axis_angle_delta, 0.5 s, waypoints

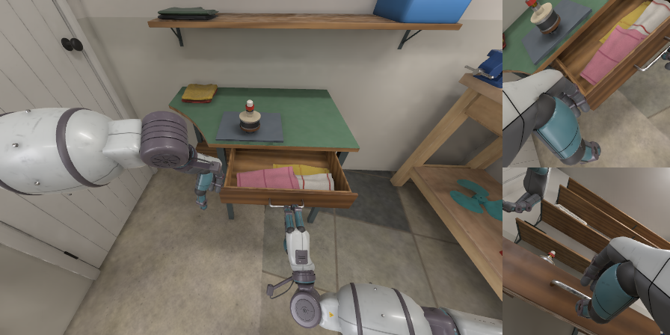R 578 -115 674, 97 5 -23, 23 1 97, 27, tips 21 35 153, 30 82 155, 6 82 154. L 573 139 785, -24 6 -97, -94 22 25, 60, tips 22 -18 153, 30 -98 155, 6 -98 154. Base. Head 2 46. Camera 256 3 1238, 69 2 -72, 3 -100 0

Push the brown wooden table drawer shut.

right position: 2.3 -0.1 -0.2; rotation: 0.62 0.79 -0.02 0.1; thumb: 0.0 0.0 0.0; index: 0.0 0.0 0.0
left position: 0.0 0.0 0.0; thumb: 0.0 0.0 0.0; index: 0.0 0.0 0.0; middle: 0.0 0.0 0.0
